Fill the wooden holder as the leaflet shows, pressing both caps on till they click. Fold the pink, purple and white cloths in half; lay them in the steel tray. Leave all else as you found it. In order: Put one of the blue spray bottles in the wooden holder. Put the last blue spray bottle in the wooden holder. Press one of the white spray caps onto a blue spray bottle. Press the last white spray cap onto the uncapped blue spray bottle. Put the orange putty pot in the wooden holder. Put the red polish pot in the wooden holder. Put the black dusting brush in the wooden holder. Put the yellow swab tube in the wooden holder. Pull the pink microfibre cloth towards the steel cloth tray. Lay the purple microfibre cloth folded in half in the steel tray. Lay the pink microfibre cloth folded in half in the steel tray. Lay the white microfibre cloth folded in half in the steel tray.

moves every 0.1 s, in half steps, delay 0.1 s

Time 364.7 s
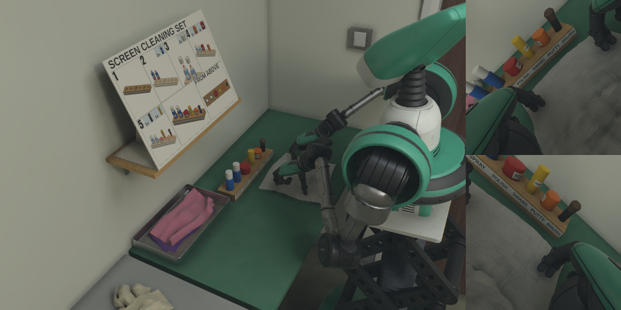C535 R558758597497600501409497541065t516502623i524582626m506582625r490540566l479539560e656677615 L541756553500600500579500438096t515510624i524396625m507396625r490460566l479461560e563733456

Rt499499501i500498500m500498500
Rt499514501i499493499m500493499r500500498l500500498
Rt500524500i499489499m500489498r500500497l500500497
Rt500526499i499490499m500490498l501500497
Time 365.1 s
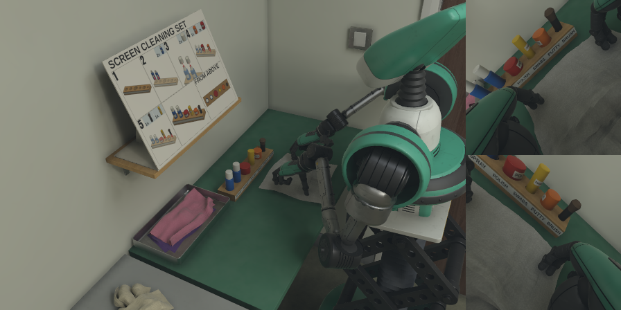C535 R558758596498600500409498541066t516500624i524581625m506581625r490540566l479539559e656677615 L541756553500600500579500438096t515512623i524394624m507394625r490460566l479461560e563733456

Rt500505500i501507500m500508501r500500501l500500501
Rm500511502 L499502502
Rt500495500
Rt499496500l500500501
